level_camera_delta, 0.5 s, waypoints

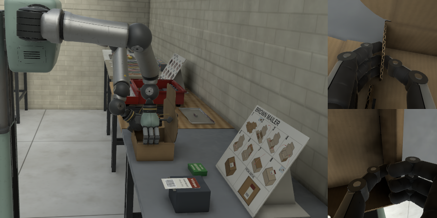R -30 561 1575, 5 98 -21, 15 -22 -97, 0, tips 0 4 144, 23 16 107, 0 16 107, -23 16 107. L -10 580 1793, 76 62 21, 26 0 -96, 0, tips 0 7 144, 23 -7 148, 0 -8 146, -23 -8 146. Base. Camera 1415, 1 24 97, 100 -5 0

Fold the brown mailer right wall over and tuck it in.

R496520517501500502500t500496501i500493502m500493503r500493504 L500509500502500495500t500474484i500518491m500515493r500514494 B500501501
